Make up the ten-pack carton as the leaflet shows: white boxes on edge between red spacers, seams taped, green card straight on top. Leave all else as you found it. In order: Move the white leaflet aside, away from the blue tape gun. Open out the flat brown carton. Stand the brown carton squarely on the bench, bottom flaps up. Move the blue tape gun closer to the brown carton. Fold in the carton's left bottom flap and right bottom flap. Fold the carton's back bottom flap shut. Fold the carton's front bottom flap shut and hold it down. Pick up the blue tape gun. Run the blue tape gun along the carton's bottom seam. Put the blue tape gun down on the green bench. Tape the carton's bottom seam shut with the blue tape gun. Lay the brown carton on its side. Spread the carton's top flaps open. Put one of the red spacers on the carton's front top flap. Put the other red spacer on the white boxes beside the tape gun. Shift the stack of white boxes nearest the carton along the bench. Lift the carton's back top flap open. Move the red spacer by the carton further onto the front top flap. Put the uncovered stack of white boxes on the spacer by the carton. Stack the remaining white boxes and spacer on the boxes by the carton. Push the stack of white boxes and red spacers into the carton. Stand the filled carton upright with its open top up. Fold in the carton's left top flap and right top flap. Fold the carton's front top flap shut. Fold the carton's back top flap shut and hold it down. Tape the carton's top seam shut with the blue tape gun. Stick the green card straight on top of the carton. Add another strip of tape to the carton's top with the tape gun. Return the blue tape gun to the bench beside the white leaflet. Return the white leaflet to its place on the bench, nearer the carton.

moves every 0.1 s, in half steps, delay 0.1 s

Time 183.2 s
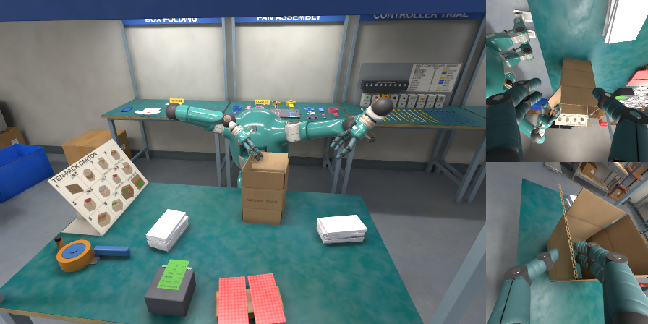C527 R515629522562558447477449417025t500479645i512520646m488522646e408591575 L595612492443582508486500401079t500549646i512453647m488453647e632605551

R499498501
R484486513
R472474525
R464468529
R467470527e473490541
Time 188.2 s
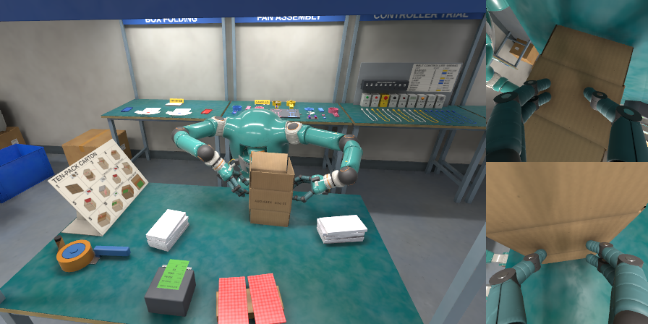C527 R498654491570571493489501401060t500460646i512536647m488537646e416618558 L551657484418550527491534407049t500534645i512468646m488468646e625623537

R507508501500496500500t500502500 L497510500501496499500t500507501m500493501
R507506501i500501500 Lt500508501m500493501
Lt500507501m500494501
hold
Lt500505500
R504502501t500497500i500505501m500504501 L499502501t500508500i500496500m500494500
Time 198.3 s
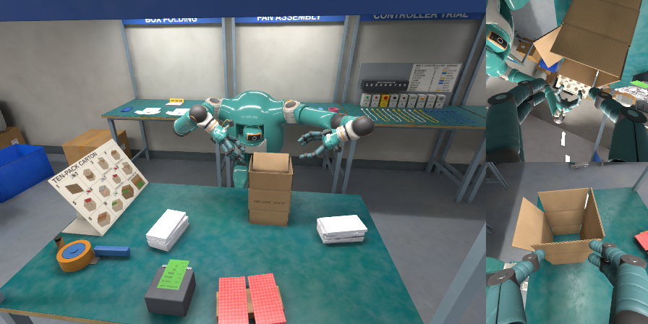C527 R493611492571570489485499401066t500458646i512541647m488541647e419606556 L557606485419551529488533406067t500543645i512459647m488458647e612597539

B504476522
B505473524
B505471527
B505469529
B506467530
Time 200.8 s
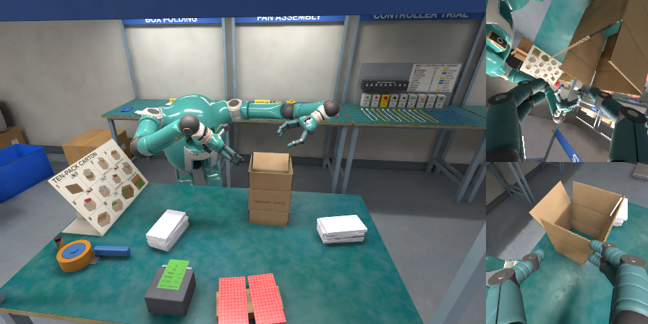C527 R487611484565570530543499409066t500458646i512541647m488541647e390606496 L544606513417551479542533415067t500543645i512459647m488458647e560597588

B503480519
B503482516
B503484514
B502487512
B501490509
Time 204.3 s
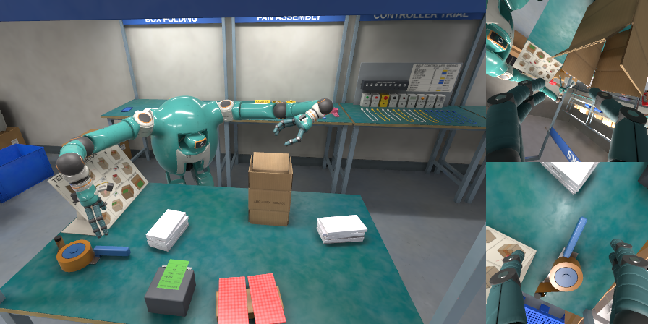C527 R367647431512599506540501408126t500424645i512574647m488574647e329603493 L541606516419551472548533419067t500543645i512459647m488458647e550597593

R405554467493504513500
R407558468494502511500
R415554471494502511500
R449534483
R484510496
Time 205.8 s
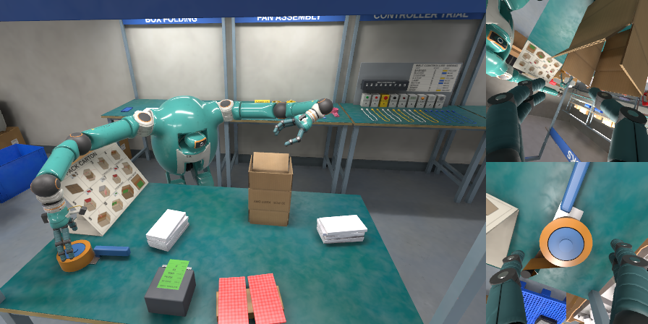C527 R342662422501600500537500407126t500424645i512574647m488574647e326601495 L541606516419551472548533419067t500543645i512459647m488458647e550597593

hold
R500500500e506482497
Re507474499
Re507474499
Re507480499
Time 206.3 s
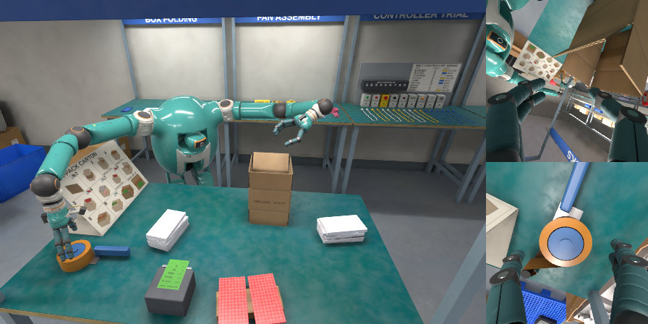C527 R341662422501600500537499407126t500424645i512574647m488574647e327594495 L541606516419551473548533419067t500543645i512459647m488458647e550597593

Re509480497
Re510478496
Re510482496
Re514484497
Re514482494
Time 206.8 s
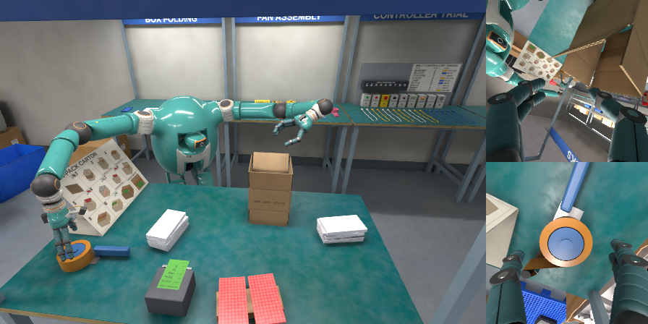C527 R342662422501600500537499407126t500424645i512574647m488574647e330589494 L541606516419551472548533419067t500543645i512459647m488458647e550597593

Re518480496
Re523470494 Le500502500
Re528462495
hold
R497498500e511488497
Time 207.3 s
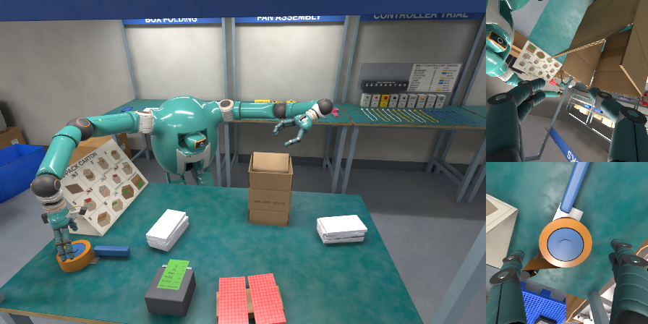C527 R342662422501600500537499407126t500424645i512574647m488574647e333584493 L541606516419551473548533419067t500543645i512459647m488458647e550597593

Re507494499
hold
hold
R493520499
R487540499e493530496
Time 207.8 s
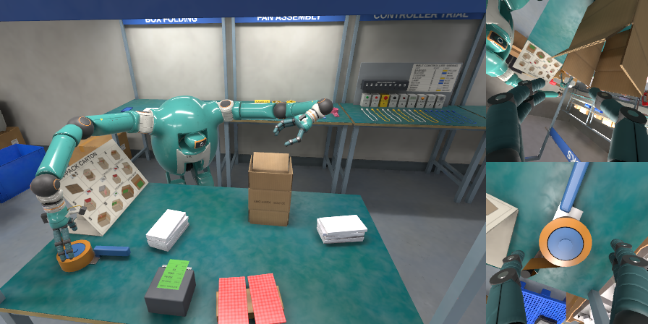C527 R342662422501600500537499407126t500424645i512574647m488574647e334582493 L541606516419551472548533419067t500543645i512459647m488458647e550597593

R490548499e492536494
R493548499500502500500e497534494 Le500502497
R497548500
R500544500
R500530500
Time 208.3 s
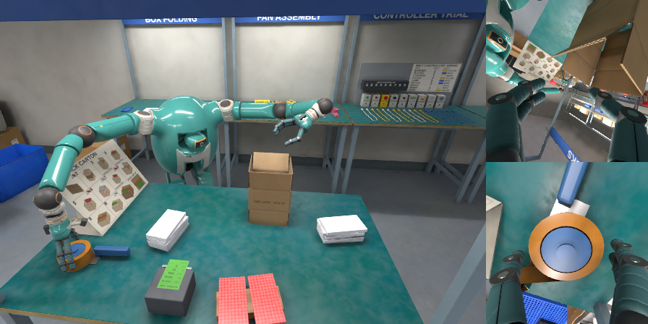C527 R339676421501600500536500407126t500424645i512574647m488574647e334591492 L541606516419551472548533419067t500543645i512459647m488458647e550597593

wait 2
Rt500505500i500496500m500496500
Ri500495500m500495500
Rt500505500i500496499
Rt500504500i500497499m500497499
Rt500504500i500497499m500496499
Rt500503500i500496500m500496500
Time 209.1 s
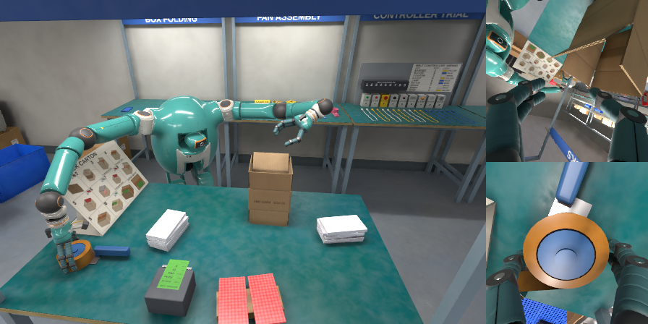C527 R339678421501600500537500407119t500431646i512568647m488568647e335593491 L541606516419551473548533419067t500543645i512459647m488458647e550597593

Rt500503500i500495500m500495500
Rt500503500i500495500m500495500
Rt500503500i500495500m500495500
Rt500503500i500495500m500495500
Rt500503500i500495500m500495500
Rt500503500i500495500m500495500
Rt500503500i500499500m500495500
Rt500498500m500495500
Rt500509501i500492501m500494501
Rt500520501i500484501m500487501
Rt500529501i500479501m500481501
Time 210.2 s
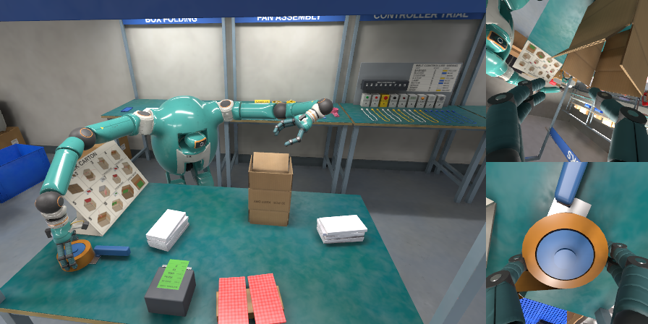C527 R339678421501600500537500407101t500438646i512557647m488555647e335593491 L541606516419551472548533419067t500543645i512459647m488458647e550597593

Ri500479501m500480501
Rt500528500i500477500m500478500
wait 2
R500472500
R500442500
R501426499
R501430501
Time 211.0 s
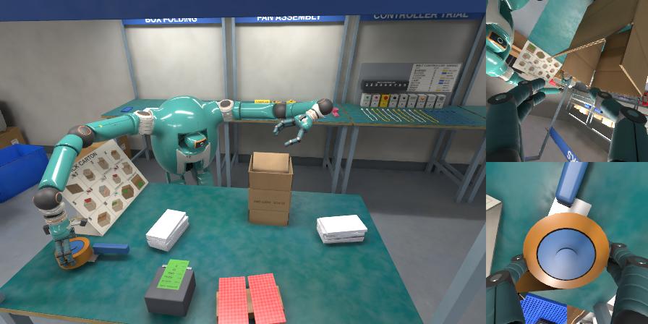C527 R339670421501600500537499407098t500441646i512557647m488555647e333588493 L541606516419551473548533419067t500543645i512459647m488458647e550597593

R501456501
R500484500
hold
R500498500
R508496500499498501500
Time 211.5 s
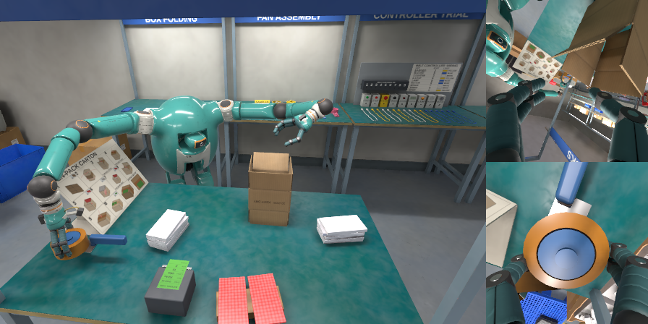C527 R339663421501600500537500407098t500441646i512557647m488555647e332586493 L541606516419551473548533419067t500543645i512459647m488458647e550597593

R545496495487494513500
R585494486474488522500
R608488481467484521500
R608486481466482520500
R605486481466480517500e530486490
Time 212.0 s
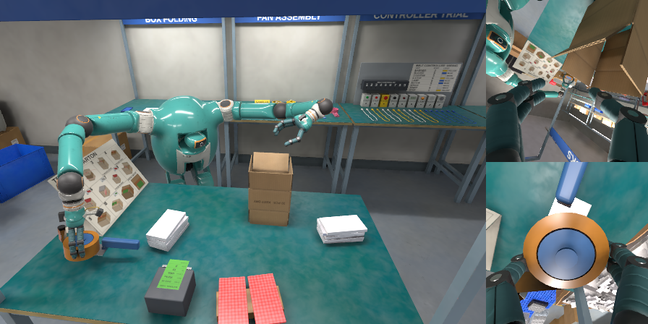C527 R354662418488598483544490411098t500441646i512557647m488555647e334581494 L541606516419551473548533419067t500543645i512459647m488458647e550597593

R602488481466478511500
R601488482465476507500
R596490486465472504500
R592490491466470503500
R585492495467468498500
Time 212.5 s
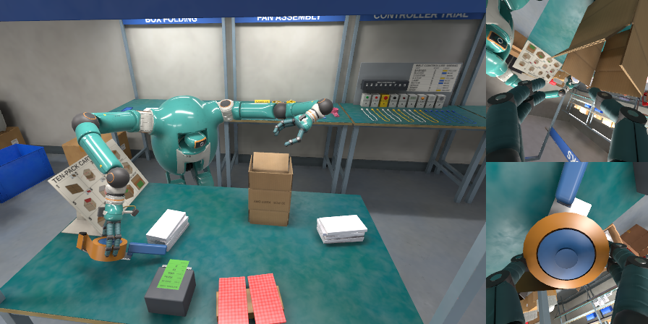C527 R383659412486585449564468430098t500441646i512557647m488555647e343578491 L541606516419551473548533419067t500543645i512459647m488458647e550597593

R581492502470466496500
R575494508472464494500e503506497
R571494515473464493500e499506499
R566492522477462491500
R562490529479460490500
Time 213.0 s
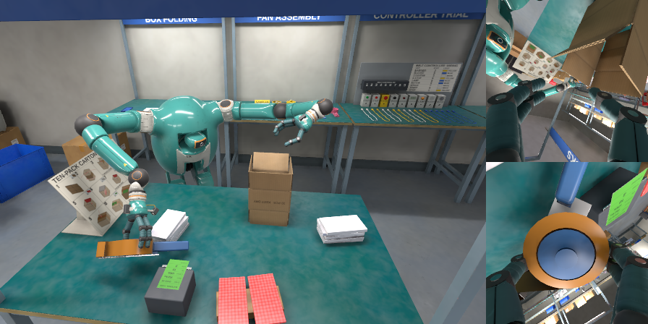C527 R405657413510567426580450466098t500441646i512557647m488555647e345579490 L541606516419551473548533419067t500543645i512459647m488458647e550597593

R558490533482458490500
R555488539485458490500
R551486543486458491500
R546488547489456491500
R542488548490456490500
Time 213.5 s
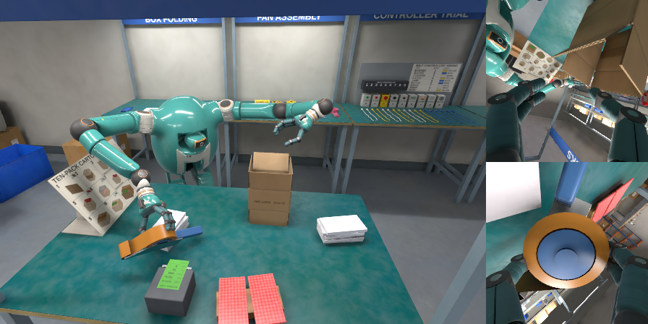C527 R422654423544552427580441507098t500441646i512557647m488555647e338585491 L541606516419551473548533419067t500543645i512459647m488458647e550597593

R538490553492456491500
R534490554496454493500
R532490555497454494500
R527490555497456497500
R522494554499454499500
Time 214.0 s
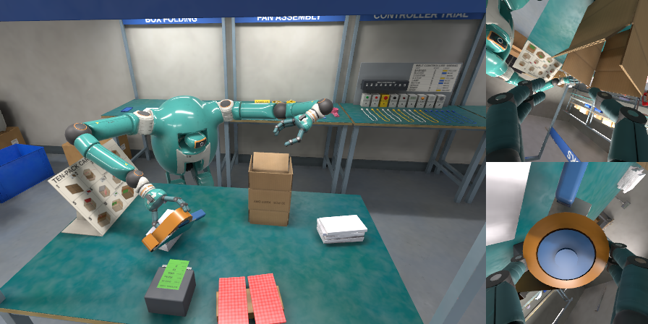C527 R434652438575544450565437543098t500441646i512557647m488555647e330590494 L541606516419551472548533419067t500543645i512459647m488458647e550597593

R519496554500454500500
R514498554500456503500
R512496552500456503500e493526501
R511500554501454507500
R510504552501456510500
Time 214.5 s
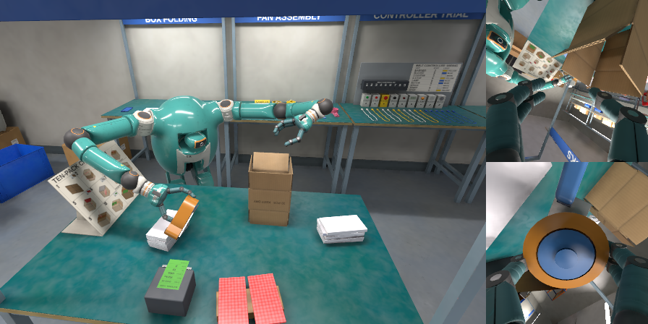C527 R439651454588545486542439567098t500441646i512557647m488555647e326596495 L541606516419551472548533419067t500543645i512459647m488458647e550597593

R511498551500456508500
R511506554500456511500
R510506552498458516500
R507506552498458518500
R507506552496458518500
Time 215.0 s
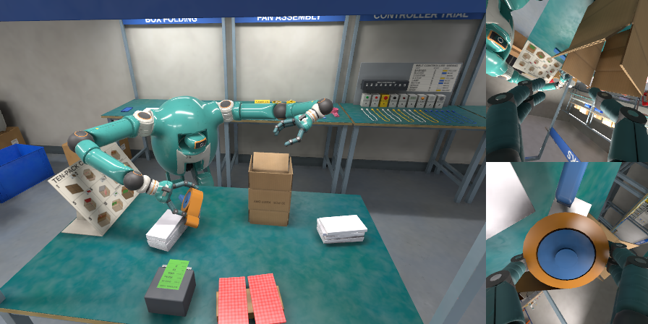C527 R441653469581555521518443580098t500441646i512557647m488555647e332597492 L541606516419551473548533419067t500543645i512459647m488458647e550598593

R508508554494460520500
R508508557491462523500
R505508557489462523500
R505508557486464523500
R505510559484466524500
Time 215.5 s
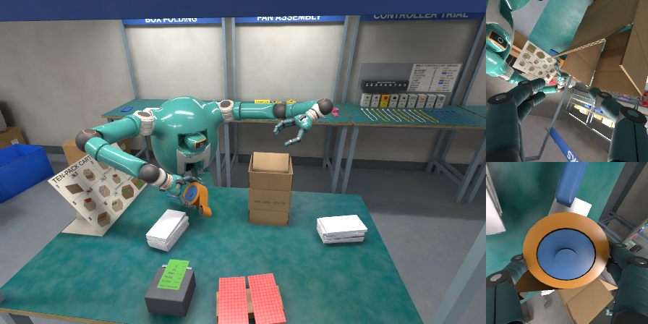C527 R442657487552573544494452587098t500441646i512557647m488555647e346593487 L541606516419551473548533419067t500543645i512459647m488458647e550598593

R504510561481466524500
R501512564479468524500
R500514562476470521500e554464497
R498516564473472521500
R497516565469474520500
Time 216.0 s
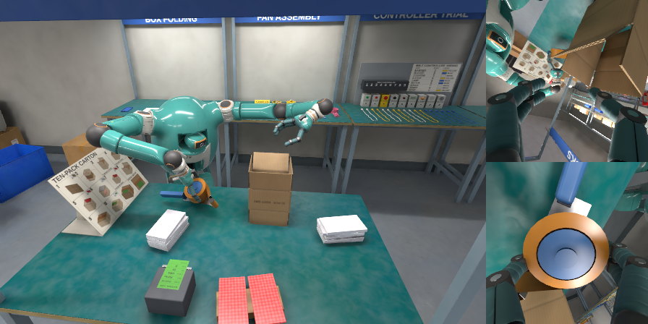C527 R442661502524589540478465591098t500441646i512557647m488555647e358586485 L541606516419551473548533419067t500543645i512459647m488458647e550598593

R497518568466474517500
R500516565465476513500
R502516562465478510500
R505520551469484508500
R505526537477490506500
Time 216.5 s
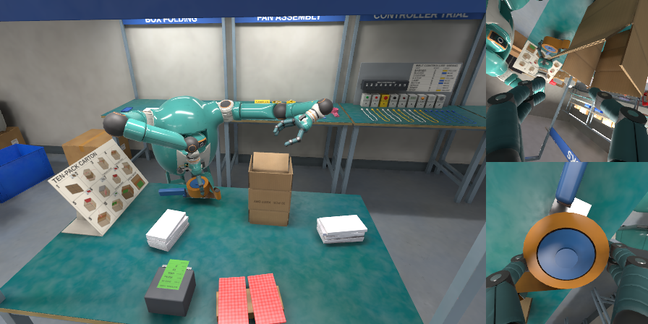C527 R442667519504599511459491591098t500441646i512557647m488555647e377576488 L541606516419551473548533419067t500543645i512459647m488458647e550597593

R503538520489494503500
R500544506e530518502
R500528500500500500500e514510500
Re503504500 Le500492503
hold
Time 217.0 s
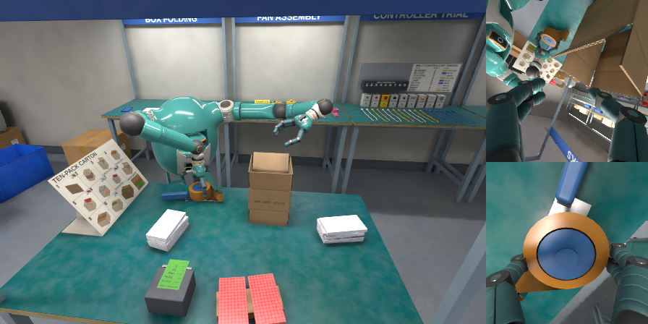C527 R442676524501600500455500589098t500441646i512557647m488555647e389578489 L541606516419551473548533419067t500543645i512459647m488458647e550598593

hold
R499500501
R500502500
R500506500
R500510500
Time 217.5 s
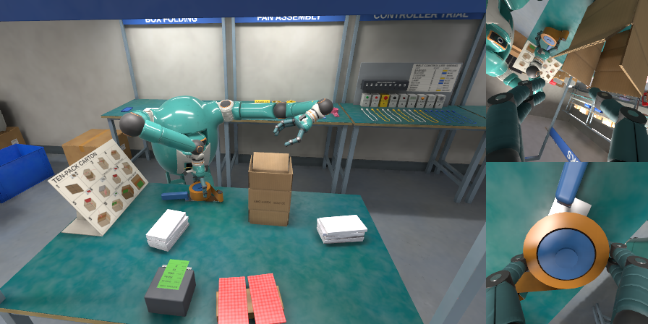C527 R442677524502600500455500589098t500441646i512557647m488555647e389578489 L541606516419551473548533419067t500543645i512459647m488458647e550597593

R500510500
R500496500
R499496501
hold
hold
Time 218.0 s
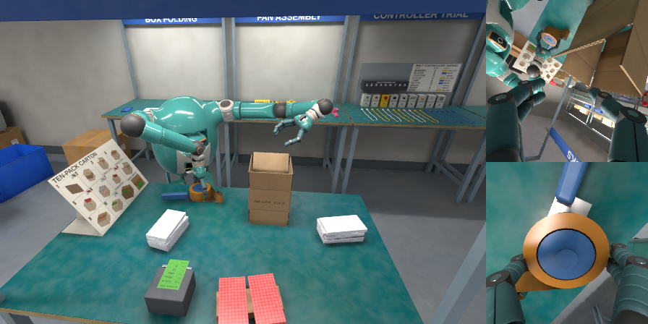C527 R442678524501600500455500589098t500441646i512557647m488555647e389579489 L541606516419551473548533419067t500543645i512459647m488458647e550597593

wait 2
R500500500t500524500i500480500m500481500
Rt500510501i500492501m500492501
Rt500499500i500501500m500501500
Rt500498500i500502500m500502500
Rt500497500i500503500m500503500
Rt500497500i500504500m500504500
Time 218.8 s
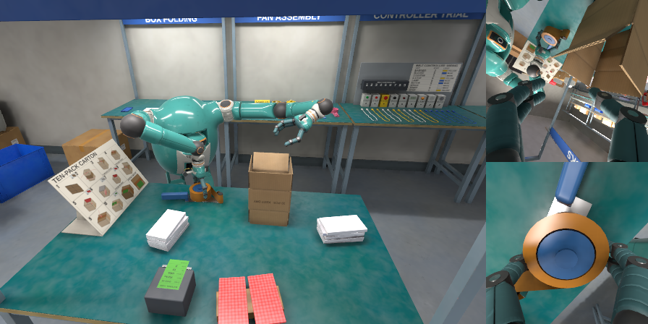C527 R442678524501600501455500589103t500438645i512559646m488557647e389579489 L541606516419551472548533419067t500543645i512459647m488458647e550597593

Rt500493500i500509500m500511500
Rt500487500i500513500m500514500
Rt500490500i500511500m500512500
hold
Rm500502500
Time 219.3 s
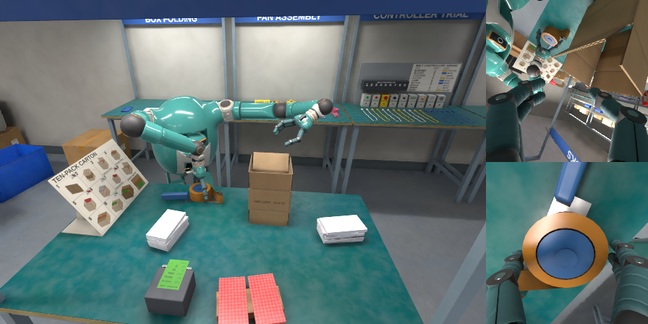C527 R442678524501600500455500589126t500425645i512574646m488573647e389579489 L541606516419551473548533419067t500543645i512459647m488458647e550597593

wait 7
R500498500
R500476500
R501448501
R503436503
R504434501
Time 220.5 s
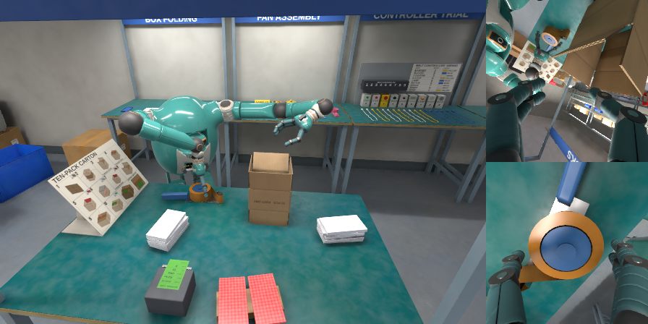C527 R442672524501600500455500589126t500425645i512574647m488574647e387576489 L541606516419551473548533419067t500543645i512459647m488458647e550597593

R503456500
R500484500
hold
hold
hold
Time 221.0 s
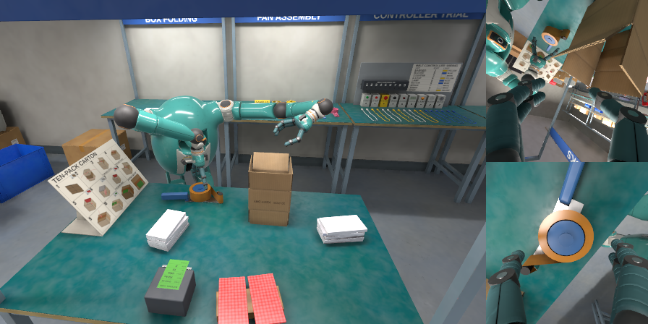C527 R443663524501600500455500589126t500425645i512574647m488574647e384571491 L541606516419551473548533419067t500543645i512459647m488458647e550597593

R500490500e493514493 L499486501e497492500
R501472499497500500500e482534484 L499466501499500499500e493478499
R501460499e475544483 L499454501e489466494
R500464500e476548490 L500462500e486466491
R500478500e480550497 L501480499e485470490
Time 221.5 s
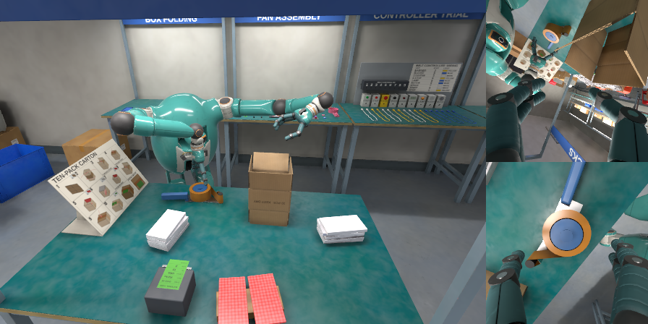C527 R443656524502600499455502589126t500425645i512574647m488574647e381577488 L540598517419552472549532419067t500543645i512459647m488458647e549592592

R499500501503500500500e486560497 L501506496501500501500
R499508501e494542497 L501512496
R499506501501500501500 L501510499
hold
hold
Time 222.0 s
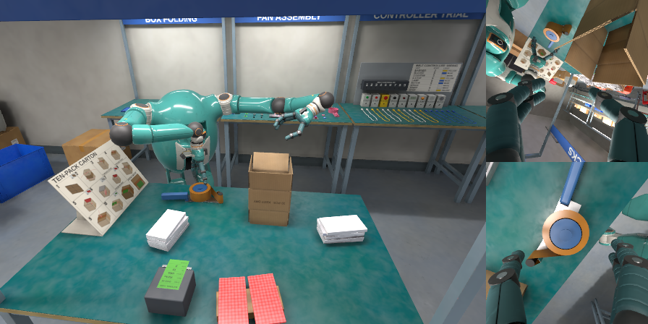C527 R443655524501600500455500589126t500425645i512574647m488574647e378587487 L541598516419551472548533419067t500543645i512459647m488458647e547589591

hold
B500501499
B500503498
B500506496
B500508494
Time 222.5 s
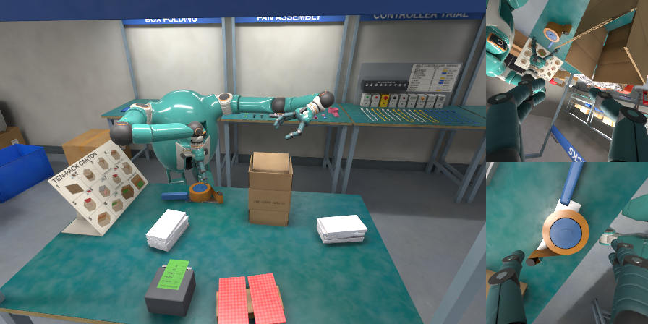C527 R443655525501600500455500589126t500425645i512574647m488574647e378587488 L541598516419551473548533419067t500543645i512459647m488458647e547589591

B500510492
B499512491
B499514489
B499516488
B500518487
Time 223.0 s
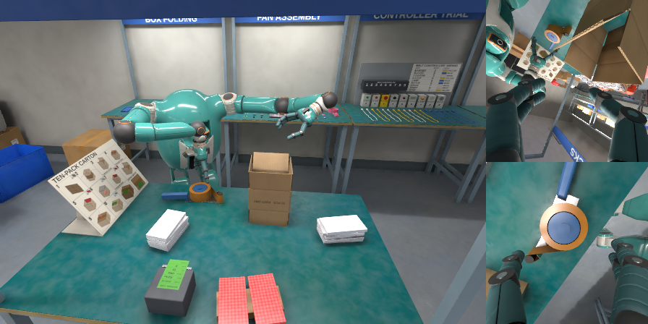C527 R446655527501600500459500591126t500425645i512574647m488574647e379587492 L543598515418551476545533417067t500543645i512459647m488458647e552589589

B500520485
B500522483
B499523482
B499525481
R500500500 B499527479
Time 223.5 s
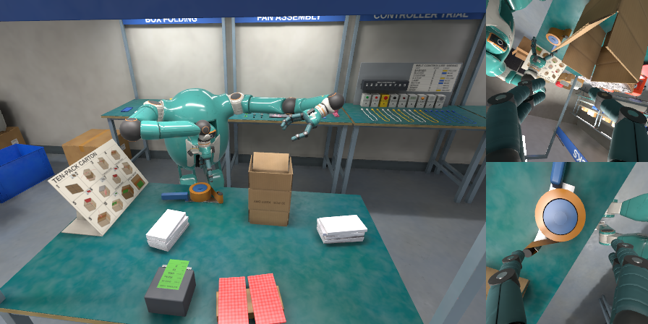C527 R451655530501600500464500593126t500425645i512574647m488574647e382587499 L548598512416551481540533414067t500543645i512459647m488458647e560589586

B500529478
B500530477
B500531476
B499532475
B499534474
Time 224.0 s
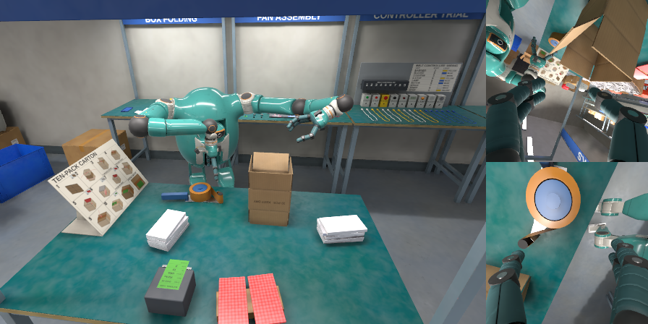C527 R459655534501600500473500596126t500425645i512574647m488574647e388587509 L553598508415551488532533411067t500543645i512459647m488458647e572589580

B499535474
B500536473
B500537472
B500537472
B499538471
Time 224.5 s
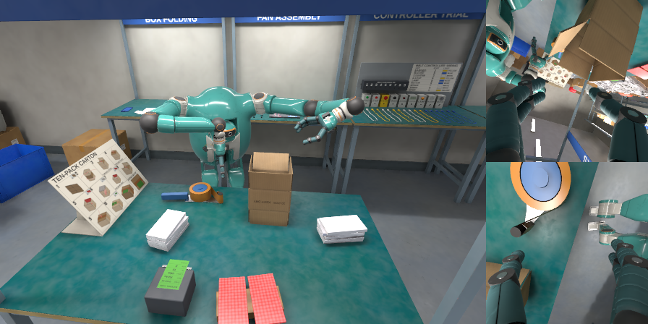C527 R469655538501600500483500599126t500425645i512574647m488574647e395587521 L560598502414551497523533408067t500543645i512459647m488458647e586589573

B499539470
B499539470
B500539470
B500540470
B500540470
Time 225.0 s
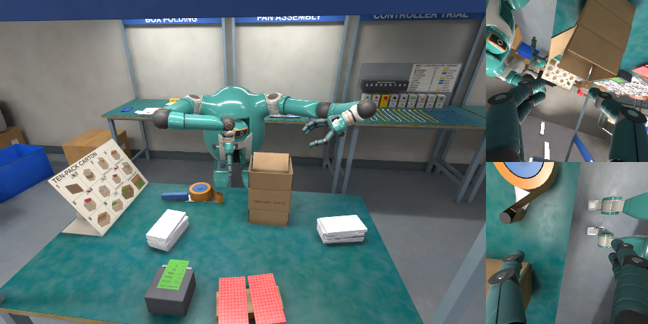C527 R480655542501600500495500600126t500425645i512574647m488574647e404587533 L566598495414551507512533406067t500543645i512459647m488458647e600589562

B499540470
B499539470
B500539470
B500539470
B499538471
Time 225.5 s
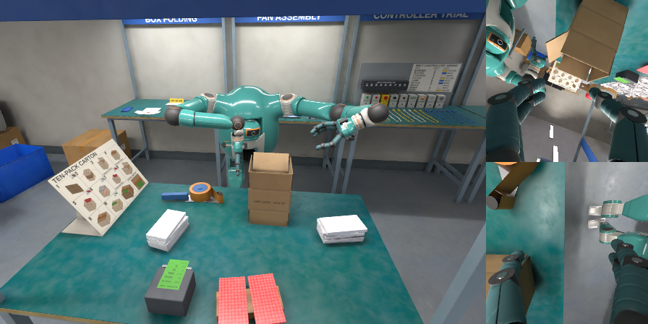C527 R491655544501600500506500600126t500425645i512574647m488574647e415587544 L572598488416551517501533406067t500543645i512459647m488458647e613589550

B499537472
B500536473
B500536473
B500535473
B499534474
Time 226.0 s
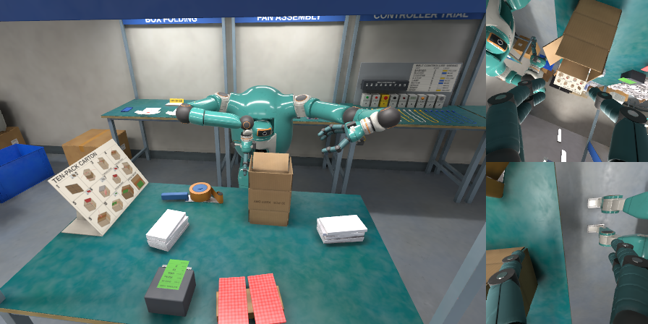C527 R502655544501600500517500599126t500425645i512574647m488574647e427587553 L576598480418551526491533406067t500543645i512459647m488458647e624589537

B499533475
B499531476
B500530477
B500528479
B499527480
